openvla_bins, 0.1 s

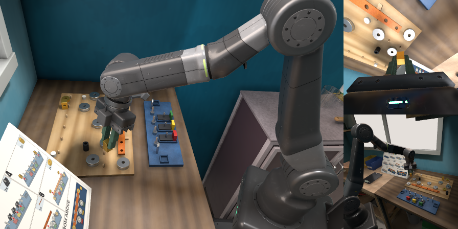R -181 77 706, -30 81 50, 74 53 -42, 20. Base. Camera 1509, 17 -75 -64

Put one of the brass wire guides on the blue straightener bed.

142 128 131 125 137 137 0 128 128 128
